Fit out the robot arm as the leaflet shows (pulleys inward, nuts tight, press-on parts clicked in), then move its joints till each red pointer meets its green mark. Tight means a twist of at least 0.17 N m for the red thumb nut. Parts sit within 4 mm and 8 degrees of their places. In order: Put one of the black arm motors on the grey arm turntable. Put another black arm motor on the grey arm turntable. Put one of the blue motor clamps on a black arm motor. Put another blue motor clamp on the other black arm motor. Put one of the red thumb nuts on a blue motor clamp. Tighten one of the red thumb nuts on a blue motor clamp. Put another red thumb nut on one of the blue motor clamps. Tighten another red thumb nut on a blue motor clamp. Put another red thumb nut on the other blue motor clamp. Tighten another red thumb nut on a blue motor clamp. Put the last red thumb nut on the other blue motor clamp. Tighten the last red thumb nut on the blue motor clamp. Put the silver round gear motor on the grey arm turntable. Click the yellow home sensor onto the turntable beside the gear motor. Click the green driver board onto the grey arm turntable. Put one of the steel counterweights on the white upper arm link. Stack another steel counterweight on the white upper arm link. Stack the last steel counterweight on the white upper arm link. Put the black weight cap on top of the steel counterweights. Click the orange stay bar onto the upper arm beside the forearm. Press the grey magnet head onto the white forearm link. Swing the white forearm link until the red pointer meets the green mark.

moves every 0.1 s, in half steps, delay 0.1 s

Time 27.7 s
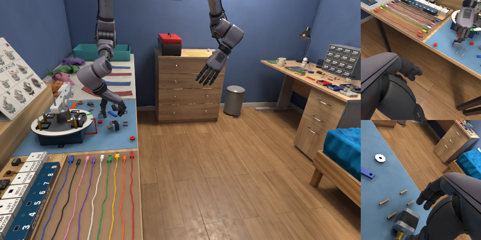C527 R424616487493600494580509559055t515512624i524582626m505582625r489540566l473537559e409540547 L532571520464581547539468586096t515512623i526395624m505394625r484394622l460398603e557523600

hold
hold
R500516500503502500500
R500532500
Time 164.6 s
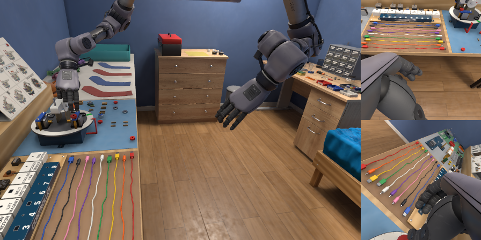C527 R400590450492600500529503404036t515522624i523573625m505572625r489540566l473538559e429516541 L546571411502581559585467541096t515512623i526395624m505394625r484394622l460398603e616523455

B555541427
B556541427
B553540430
B551539432
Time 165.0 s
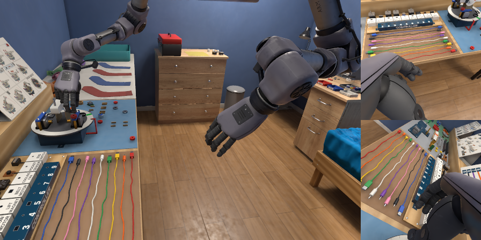C527 R400590447492600502507503400036t515522624i523573625m505572625r489540566l473538559e449516529 L534571376516581557592467521096t515512623i526395624m505394625r484394622l460398603e612523404

B549538435
B546535440
B543533443
B539530449
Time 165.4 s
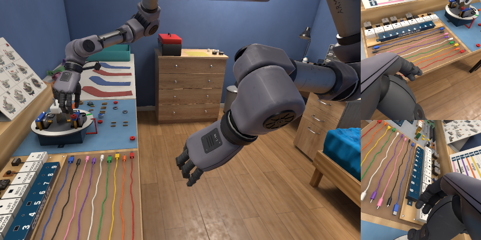C527 R400590444493600504487503401036t515522624i523573625m505572625r489540566l473538559e464516515 L517571348527581553595468502096t515512623i526395624m505394625r484394622l460398603e599523360

B535527453
B530524460
B526522464
B522518470
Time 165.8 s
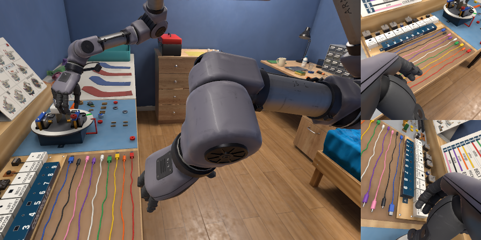C527 R399590443493600505474503403036t515522624i523573625m505572625r489540566l473538559e473516504 L503571332533581549594468490096t515512623i526395624m505394625r484394622l460398603e584523330

B518514476
B513510483
B507507489
hold
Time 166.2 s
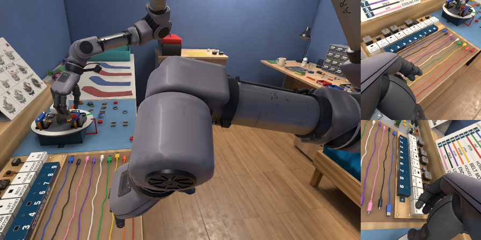C527 R399590442494600505466503406036t515522624i523573625m505572625r489540566l473538559e477516497 L492571322537581546593468481096t515512623i526395624m505394625r484394622l460398603e574523315

hold
hold
hold
hold
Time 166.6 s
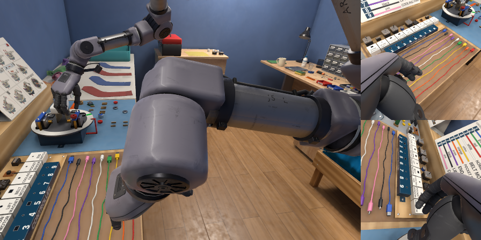C527 R399590442494600506465503406036t515522624i523573625m505572625r489540566l473538559e478516496 L491571322538581545593468481096t515512623i526395624m505394625r484394622l460398603e574523314

R514510507500518500500
R530520514499540498500
R545530519497556500500
R551534522497566500500
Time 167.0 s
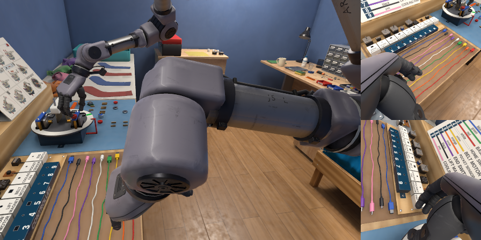C527 R403593444496600506447503415036t515522624i523573625m505572625r489540566l473538559e483516496 L491571322538581545593468481096t515512623i526395624m505394625r484394622l460398603e574523314

R555536524497570500500
R556536525498570501500
R553536525497568503500
R552536524497566503500
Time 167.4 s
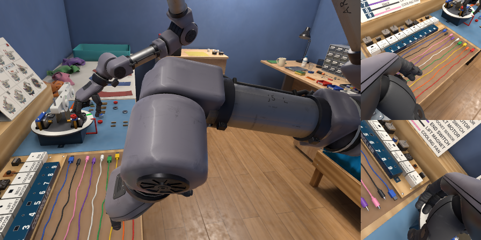C527 R415600449499600505412501452036t515522624i523573625m505572625r489540566l473538559e503519488 L491571322538581545593468481096t515512623i526395624m505394625r484394622l460398603e574523314

R548534522500564503500
R547532520500562503500
R548532519498562501500
R548532522498562501500
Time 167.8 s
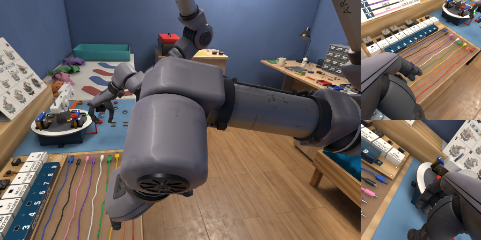C527 R426608454500600503400500499036t515522624i523573625m505572625r489540566l473538559e517521476 L491571322538581545593468481096t515512623i526395624m505394625r484394622l460398603e574523314

R551534522500566503500
R552534524500566503500
R553536525498570504500
R551536525500570506500
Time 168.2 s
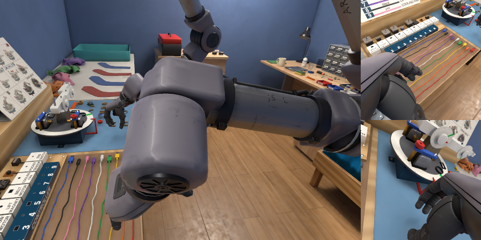C527 R437615459500600502412499547036t515522624i523573625m505572625r489540566l473538559e524522467 L491571322538581545593468481096t515512623i526395624m505394625r484394622l460398603e574523314

R552536524500570503500
R551532522501564502500
R540526518501552502500
R527518513501538502500
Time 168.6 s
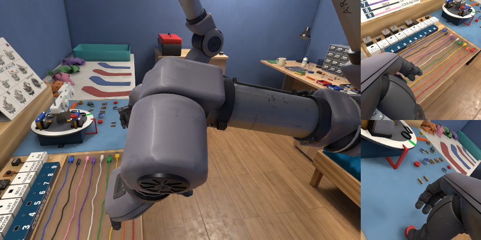C527 R448622465498600503445496584036t515522624i523573625m505572625r489540566l473538559e525525459 L491571322538581545593468481096t515512623i526395624m505394625r484394622l460398603e574523314

R514510507500520500500
hold
hold
hold
R498516501
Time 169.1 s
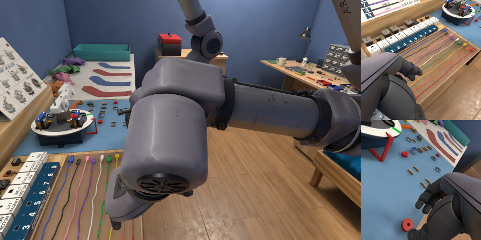C527 R451624466498600503457496590036t515522624i523573625m505572625r489540566l473538559e524526456 L491571322538581545593468481096t515512623i526395624m505394625r484394622l460398603e574523314

R498532501
R498536501
R498532501502500499500
R500526500
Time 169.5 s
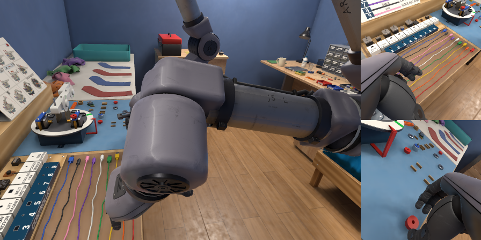C527 R451630466498600503457496590036t515522624i523573625m505572625r489540566l473538559e521528456 L491571322538581545593468481096t515512623i526395624m505394625r484394622l460398603e574523314

R499518498
R500510500
hold
hold
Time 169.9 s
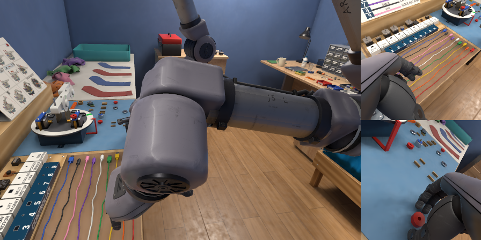C527 R450634466499600504457496590036t515521624i523573625m505572625r489540566l473538559e518530454 L491571322538581545593468481096t515512623i526395624m505394625r484394622l460398603e574523314

Rt500501500i500499500m500498500
Rt500504500i500496500m500495500
Rm500495500
Rt500504500i500496500m500495500
Rt500504500i500496500m500495500
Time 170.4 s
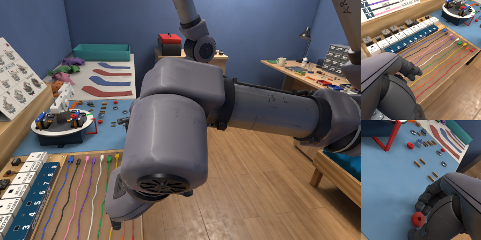C527 R450634466499600504457496590033t515522624i523570625m505569625r489540566l473538559e518530454 L491571322538581545593468481096t515512623i526395624m505394625r484394622l460398603e574523314

Rt500504500i500496500m500495500
Rt500505500i500496500m500495500
Rt500505500i500496500m500494500
Rt500505500i500496500m500494500
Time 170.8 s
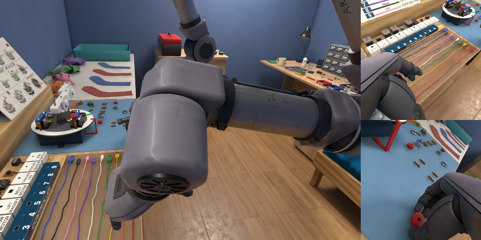C527 R450634466499600504457496590023t515526624i522565625m505562626r489540566l473538559e518530454 L491571322538581545593468481096t515512623i526395624m505394625r484394622l460398603e574523314

Rt500501500i500496501m500499500
Ri500496500m500500499
Rt500504499i500499500m500497499
Rt501511498i500497499m500493498r500500499l500500499
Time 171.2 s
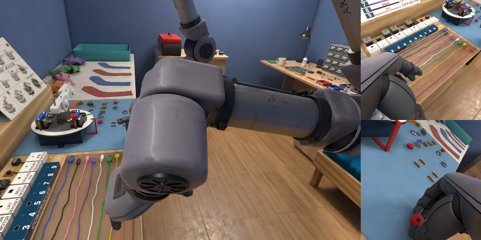C527 R450634466499600504457496590020t515526625i522562626m505560626r489540566l473538559e518530454 L491571322538581545593468481096t515512623i526395624m505394625r484394622l460398603e574523314

Rt502517496i500495498m500491497r500500497l500500497
Rt502521494i499492497m500490496
Rr500500497
Ri499491497m500490496r500500497l500500498
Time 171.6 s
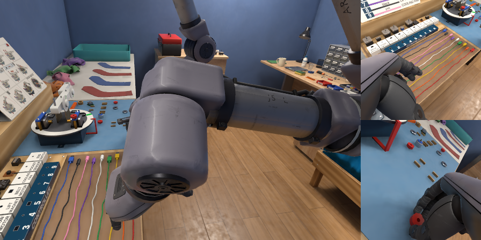C527 R450634466499600504457496590017t515528625i522561625m505558626r489540564l473538557e518530454 L491571322538581545593468481096t515512623i526395624m505394625r484394622l460398603e574523314

Rl500500498
Rr500500497l500500498
R500496500r500501497l500501498
R500478500
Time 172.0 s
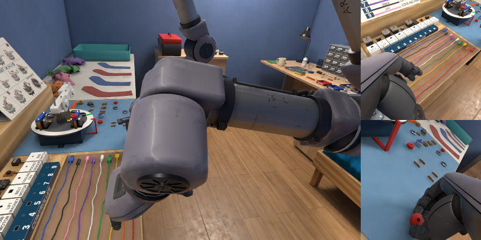C527 R450634466499600504457496590016t515528625i522561625m505558626r489540560l473538555e518530454 L491571322538581545593468481096t515512623i526395624m505394625r484394622l460398603e574523314

R498456501r500501497l500501498
R484446503
R461446504500498500500
R431450506500496500500t501519494r500501499l500501498
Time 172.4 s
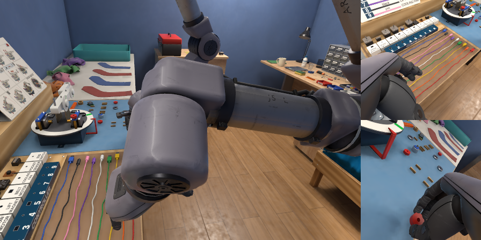C527 R449626466499600504457496590016t515528625i522561625m505558626r488542557l473539552e522527456 L491571322538581545593468481096t515512623i526395624m505394625r484394622l460398603e574523314

R412454508500496500500
R402456508500496500500
R399456508
R402456508502496499500
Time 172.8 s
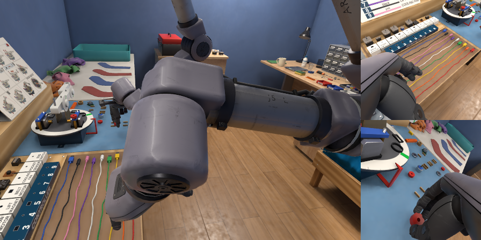C527 R431615468499600503454497589016t514529624i522561625m505558626r488543556l472540551e514530462 L491571322538581545593468481096t515512623i526395624m505394625r484394622l460398603e574523314

R402456508
R403454510500496500500
R403454510501496502500
R406456507501496502500
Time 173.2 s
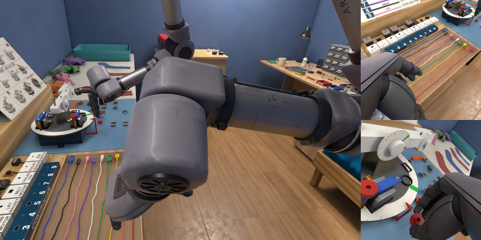C527 R409606470499600503451497587016t514529624i522561625m505558626r488543556l472540551e498533466 L491571322538581545593468481096t515512623i526395624m505394625r484394622l460398603e574523314

R415466502500496500500
R442488500500496500500
R466508498
R487512498
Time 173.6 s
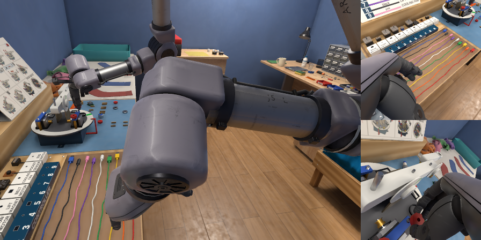C527 R392599471499600503449497586016t514529624i522561625m505558626r488543556l472540551e484535467 L491571322538581545593468481096t515512623i526395624m505394625r484394622l460398603e574523314

hold
hold
hold
R503504503500500503500
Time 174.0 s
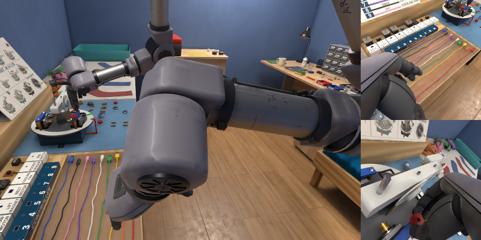C527 R390600470499600503449496586016t514529624i522561625m505558626r488543556l472540551e482536466 L491571322538581545593468481096t515512623i526395624m505394625r484394622l460398603e574523314

R505506506
R504506505
R501506502500502500500
R500506500
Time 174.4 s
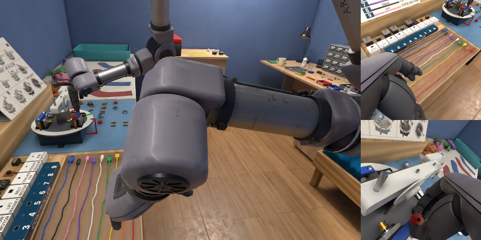C527 R391601471498600503449496586016t514529624i522561625m505558626r488543556l472540551e483535467 L491571322538581545593468481096t515512623i526395624m505394625r484394622l460398603e574523314

R500504500
hold
hold
R500504500500512500500t503525491i499487495m500487493
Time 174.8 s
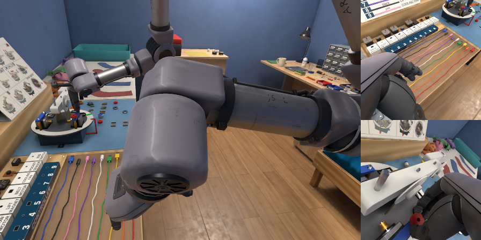C527 R390602471498600503449496586016t514529624i522561625m505558626r488543556l472540551e482536466 L491571322538581545593468481096t515512623i526395624m505394625r484394622l460398603e574523314

R500506500501526502500t503527491m500486493
R500506500501544502500
R503506500498564501500
R503506500497582503500
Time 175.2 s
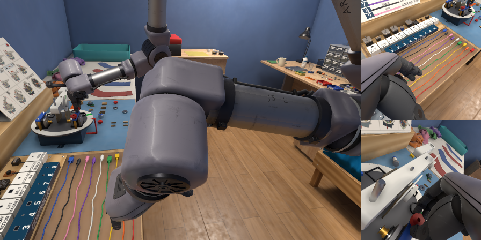C527 R390602471498600504473495596015t514528625i522560625m505558626r488543556l472540551e479537462 L491571322538581545593468481096t515512623i526395624m505394625r484394622l460398603e574523314

R503506500498594504500
R503504500497600505500
R503504500494598508500t504521494i499491497m500490496
R503504500491588508500t501507498i500497499m500496498
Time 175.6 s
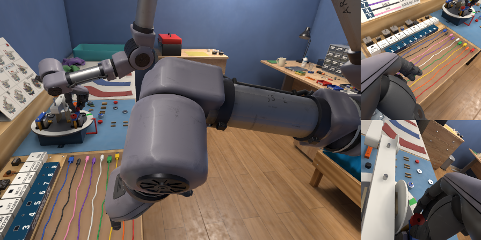C527 R391602471496600503541499591015t513528625i522560625m505558625r488543556l472540551e464538455 L491571322538581545593468481096t515512623i526395624m505394625r484394622l460398603e574523314

R503504500492568507500t500499500i500501500m500501500
R500498497498514504500
R496494495504458502500t501500500i500501500m500501500
R497494497507422502500t501500500i500501500
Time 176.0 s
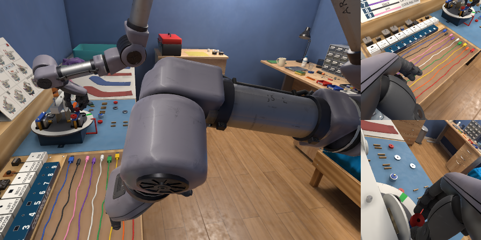C527 R391602471492600502564504577020t513526625i522562625m505560626r488543556l472540551e457536456 L491571322538581545593468481096t515512623i526395624m505394625r484394622l460398603e574523314

R496496498510406502500t500497500i500502500m500502500
R499498498511400504500t500495500i501506500m500508500r500499503l500499502
R499500498511398504500t501505500i500501500m500500499r500497510l501498509
R502500499511400504500t502506499i500498500m500496499
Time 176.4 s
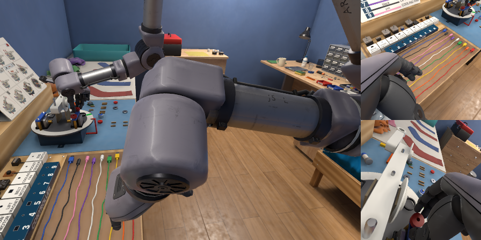C527 R391601471489599502498497600027t513523625i522566625m505565626r488542557l472539552e473538458 L491571322538581545593468480096t515512623i526395624m505394625r484394622l460398603e574523314

R502502499511402504500t502514497i499493499m500492498r500499505l500499505
R503504500508414503500t502520494i499490497m500489496r500501498l500500498
R503506500505434503500t502524492i499489496m500487494r500500497
R500504500500488500500t501522493r500500497
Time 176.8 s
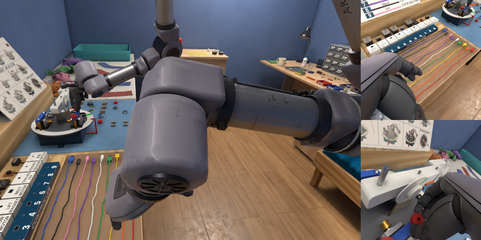C527 R391602471486599502435489576017t515530624i522563625m505561625r489540563l473538557e489534469 L491571322538581545593468480096t515512623i526395624m505394625r484394622l460398603e574523314

R500504500494544500500t501521493i499490497m500489495r500500497l500500498
R498504501490580501500t501520493i499491497l500500498
R498504501489596499500t502518494i499492498m500490496r500501497l500500498
R498504501487602498500i499493498r500501497l500501498
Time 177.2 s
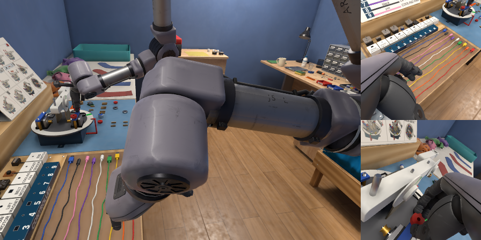C527 R391602471487599502466493594016t514530624i522562625m505560625r489540560l473538554e485536466 L491571322538581545593468481096t515512623i526395624m505394625r484394622l460398603e574523314

R498504501489602496500t502517495m500491497l500501498
R500504500489606496500t502516495i500495498m500492497r500501498l500501498
R500504500489602496500t502512497i500496499m500494498
R500502500490590498500t501504499i500499500m500498499r500500501l500500501
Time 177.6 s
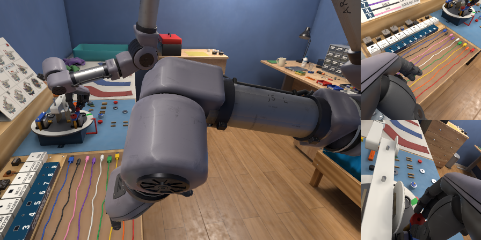C527 R391602471490599502540502592017t514529624i522562624m505560625r488542557l473539552e467538457 L491571322538581545593468481096t515512623i526395624m505394625r484394622l460398603e574523314

R500502500492570497500t501500500i500501500m500501500
R500500500497514497500t500499500
R500496500504460499500i500501500
R502498499508422501500t500499500i500501500m500500499
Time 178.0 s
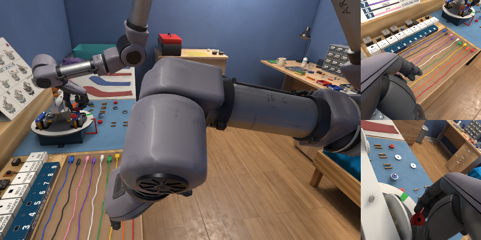C527 R390602471492600501568505573020t514528624i522563625m505563625r488541558l473539553e457536456 L491571322538581545593468481096t515512623i526395624m505394625r484394622l460398603e574523314

R499500498511406501500t500497500i500503500m500503500
R500500497510402502500i500504500m500504500
R502500499511398504500t501503500i500500501m500502501r500499508l500499506
R504502499511398504500t501506500i500497500
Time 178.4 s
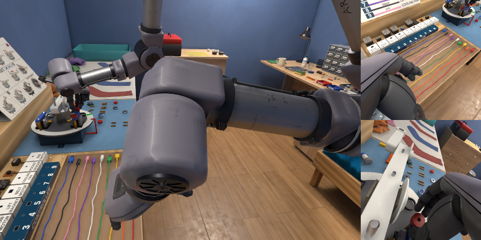C527 R390601471490599502499498600026t514525624i522566625m505565625r488541558l473539553e472538458 L491571322538581545593468480096t515512623i526395624m505394625r484394622l460398603e574523314

R504502499510402502500t501506500i500496500l500499505
R503504500508414503500t501505499m500497499r500500502
R501506502505434503500t501513496i500494498m500493497r500500498l500500499
R501506502500488500500t502522492i499490497m500489495r500500497l500500497
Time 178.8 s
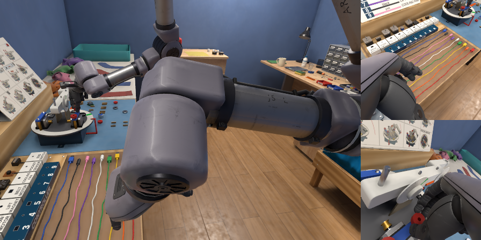C527 R391602470486599502435490576018t516531624i522564625m505564625r489540566l473538559e489534469 L491571322538581545593468481096t515512623i526395624m505394625r484394622l460398603e574523314

R500504503494544500500t501522492i499489497m500489496
R498502504490582501500t501523492i499489497m500489496r500500497l500500498
R500502506489598499500t502522492r500500497l500500498
R501504504489602496500t502522492i499491497m500490496l500500498
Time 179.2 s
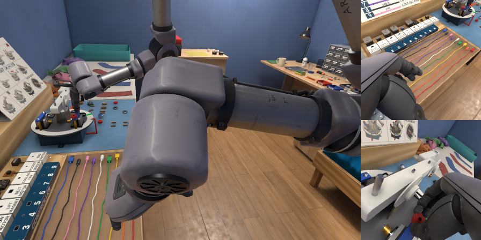C527 R390602470487599502465494594015t515532624i522561625m505563625r489540562l473538556e485536465 L491571321538581545593468481096t515512623i526395624m505394625r484394622l460398603e574523314

R503502503489604496500t502520493i499493498m500492497r500500497l500500498
R503502503489604496500t502518494i500494498m500493497l500501498
R503502503489600496500t501513496i500496498m500495498
R503502500490590495500t500505499i500499500m500498500r500500501l500500501
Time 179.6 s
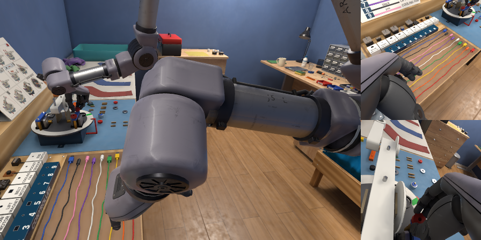C527 R390602471490599502541502591016t515531624i522561625m505563624r489540559l473538553e467538457 L491571322538581545593468481096t515512623i526395624m505394625r484394622l460398603e574523314

R503502500492572497500t500501500i500501500m500500501r500500502
R503502500495540497500t500500499m500501500
R502502499499512498500i500501500m500501500
R502500499t500500499i500501500m500501499
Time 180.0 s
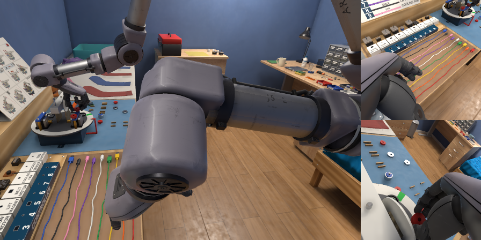C527 R391602471493600501576505565019t515529624i522562625m505564625r489540560l473538555e454535457 L491571322538581545593468481096t515512623i526395624m505394625r484394622l460398603e574523314

Rt500498500i500503500m500503500
Rt500497500i500505500m500504500
Rt500497500m500503500
R500498500500478500500i500502500m500501500
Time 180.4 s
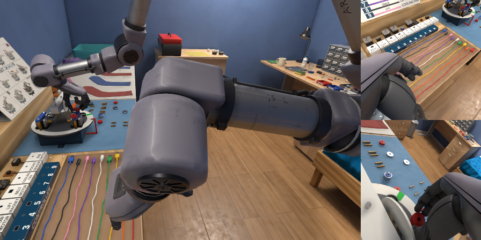C527 R391602471492600501576505565025t515526624i522566625m505567625r489540560l473538555e454535457 L491571322538581545593468481096t515512623i526395624m505394625r484394622l460398603e574523314

R500494500504448499500i500501500r500500503l500500502
R502496499508424501500m500501501r500500504l500500503
R502500499510408502500i500501501r500500504l500500504
R502500499510402502500r500500503
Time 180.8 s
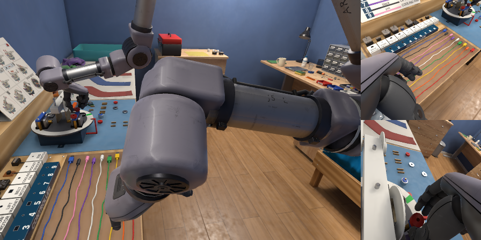C527 R391601471492600502549502587028t515525624i522568625m505568625r489540563l473538556e462537456 L491571322538581545593468480096t515512623i526395624m505394625r484394622l460398603e574523314

R502500499510398502500i500501500m500499500l500500502
R500500500510398505500t500503501i500497500m500496500
R502500499510398505500i499495500m500495500
R502502499508408503500t500504500m500495500
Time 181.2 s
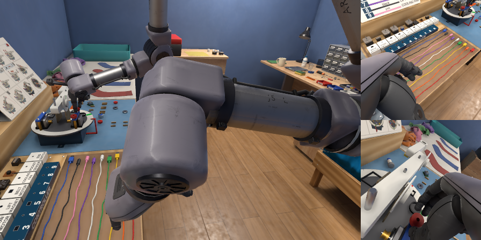C527 R391602471489599502466494594026t515526624i522567625m505566625r489540566l473538559e480537462 L491571322538581545593468480096t515512623i526395624m505394625r484394622l460398603e574523314

R502504499505424503500t500506500i500495500m500496500
R500504500503470503500t500505499i500498499m500498499
R500504500496528501500t501512497i500494498m500495498r500500498l500500498
R499502498492572499500t501519493i499492497m500493496r500500497
